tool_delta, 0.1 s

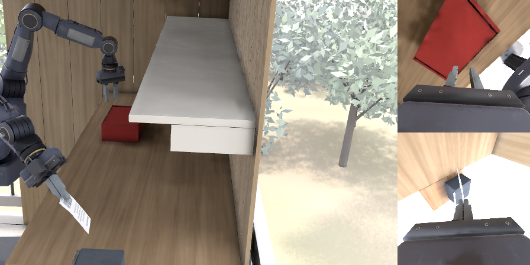R -314 660 1133, 64 60 -49, 72 -68 11, 0. L -337 692 2030, 2 100 1, -83 2 -55, 28. Base. Camera 836, 2 38 93, 100 -5 0

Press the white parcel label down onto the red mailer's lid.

R546509474501506490504 L495484500500500482500 B500500500
